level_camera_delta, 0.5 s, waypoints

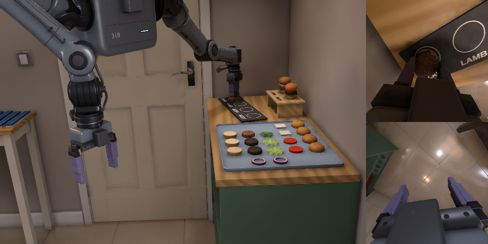R -243 414 864, 0 100 0, -64 0 -77, 94. L 259 552 2060, 0 100 0, -51 0 -86, 51. Base. Camera 1460, -2 33 95, 100 6 0

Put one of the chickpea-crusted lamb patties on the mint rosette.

R500500500 L500500500500500500511 B500500500
